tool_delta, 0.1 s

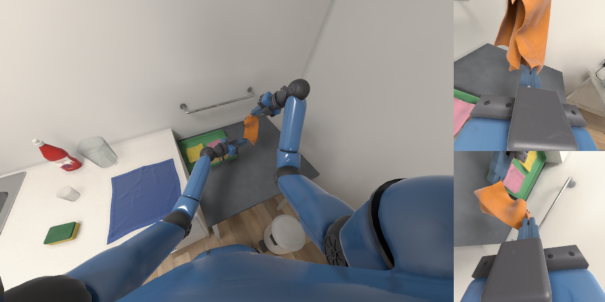R 131 455 585, -54 74 40, -76 -63 16, 2. L 93 612 545, 82 18 54, 56 -11 -82, 2. Base. Head -10 52. Camera 1630, 0 79 61, 100 0 0

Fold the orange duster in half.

R485485494499503514501 L510500493502497496501 B500500500
